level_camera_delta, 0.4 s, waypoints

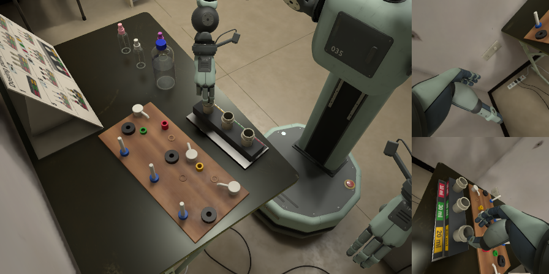R 17 710 624, 1 100 0, -3 0 -100, 31, tips 13 17 104, 20 61 105, 5 61 105, -8 34 55. L 310 611 194, 0 100 0, 73 0 69, 81, tips 13 10 103, 18 -89 104, 3 -89 105, -11 -90 102. Base. Camera 827, 1 83 56, 100 -1 0

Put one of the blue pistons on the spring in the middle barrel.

R410490370501501501501t500500500i500501500m500500500r500500500 L500500500 B500500500
